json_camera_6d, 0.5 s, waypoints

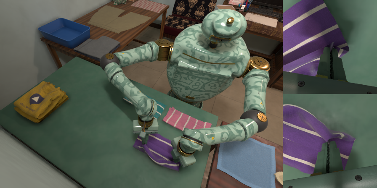R 16 231 745, -2 85 53, -100 2 -7, 2. L 160 300 699, -11 66 74, 32 73 -60, 2. Base. Camera 1541, 3 -64 -77
{"right": {"position": [0.016, 0.231, 0.745], "rotation": [0.072, 0.528, -0.846, -0.997, 0.023, -0.071], "gripper": 0.002}, "left": {"position": [0.160, 0.300, 0.699], "rotation": [0.940, -0.174, 0.293, 0.323, 0.729, -0.603], "gripper": 0.002}, "base": [0.000, 0.000, 0.000]}

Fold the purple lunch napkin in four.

{"right": {"position": [0.030, 0.211, 0.783], "rotation": [0.045, 0.460, -0.887, -0.999, 0.008, -0.047], "gripper": 0.005}, "left": {"position": [0.174, 0.279, 0.738], "rotation": [0.941, -0.179, 0.288, 0.323, 0.731, -0.601], "gripper": 0.000}, "base": [0.000, 0.000, 0.000]}
